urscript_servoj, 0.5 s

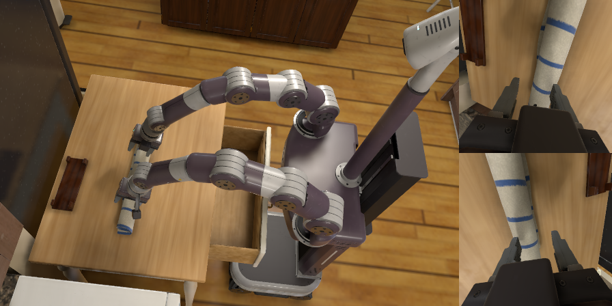R joints -14 54 14 60 -8 33 -70, 648 -66 962, 35 0 -94, 94 -1 35, 55. L joints -6 52 15 63 -3 30 -82, 651 131 961, 35 -1 -94, -94 1 -35, 56. Torso joints 767. Base. Camera 393 644 2235, -4 -50 -86, -99 -9 10
servoj([-0.2359, 0.9422, 0.2391, 1.0482, -0.1474, 0.5707, -1.2130]) # right
rq_move(106) # right
servoj([-0.1097, 0.9017, 0.2656, 1.1014, -0.0600, 0.5164, -1.4234]) # left
rq_move(103) # left
set_torso([0.767])
set_base([0.000, 0.000, 0.0000])

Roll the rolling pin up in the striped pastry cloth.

servoj([-0.2596, 0.8144, 0.3652, 1.2499, -0.1817, 0.4371, -1.1468]) # right
rq_move(65) # right
servoj([-0.1187, 0.7798, 0.3853, 1.2997, -0.0667, 0.3855, -1.4021]) # left
rq_move(65) # left
set_base([0.000, 0.000, -0.0003])
